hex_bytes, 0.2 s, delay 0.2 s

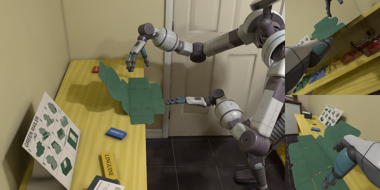R -30 952 1894, 12 95 -28, -73 -11 -67, 119, tips 21 -14 152, 30 129 154, 6 130 154. L 242 1202 1726, -53 85 -2, 85 53 2, 36, tips 73 -128 92, 37 -177 119, 6 -190 126. Base. Camera 1902, -1 52 85, 100 1 0

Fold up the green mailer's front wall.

8428CE92086A710684000800800800800800800800800800801805808800800800B47800800800800800800800800800800800800
